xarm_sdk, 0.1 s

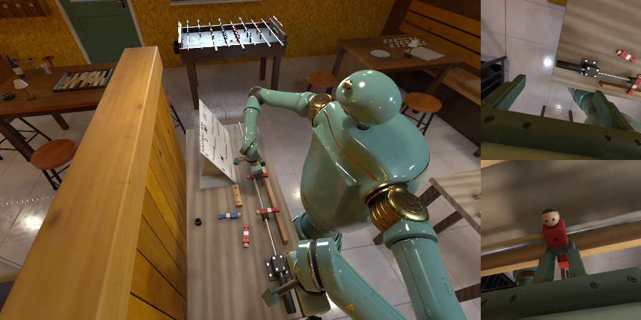R 300 -209 62, -28 -1 -96, 0 -100 1, 20. L 359 359 333, 0 0 -100, 0 -100 0, 110. Base. Camera 506 452 926, -11 -67 -74, -99 17 -1
right.set_servo_cartesian([299.5, -208.6, 61.5, 179.7, 16.2, 0.0])
right.set_gripper_position(155)
left.set_servo_cartesian([358.7, 359.2, 333.5, 180.0, 0.0, 0.1])
left.set_gripper_position(850)
base.move(0.0, 0.0, 0.0)

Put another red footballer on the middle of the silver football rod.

right.set_servo_cartesian([300.1, -199.3, 61.2, 179.8, 16.2, -0.1])
right.set_gripper_position(0)
left.set_servo_cartesian([358.7, 359.1, 333.5, 180.0, 0.0, 0.0])
base.move(0.1, 0.1, 0.0)
